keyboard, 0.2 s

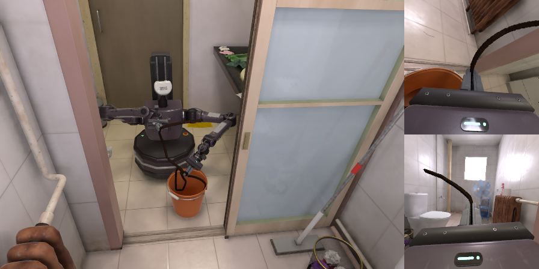R -195 772 1173, 26 -28 -92, -96 -15 -23, 4. L -57 1157 1230, -53 47 -71, -76 -63 15, 4. Camera 1556, 2 56 83, 100 -4 0

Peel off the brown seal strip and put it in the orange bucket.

R> a5 f29 s8 q1 x3 L> a14 f31 s19 i6 e2 l3 x3
